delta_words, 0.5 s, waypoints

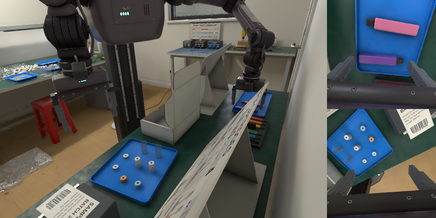R -199 228 414, 0 100 0, -85 0 -53, 110. L 363 394 774, 0 100 0, 85 0 -53, 110. Base. Camera 1232, -3 46 89, 100 6 0

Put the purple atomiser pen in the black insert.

R right 0 tipaway 0 L down 15 near 1 ccw 1 B500500500
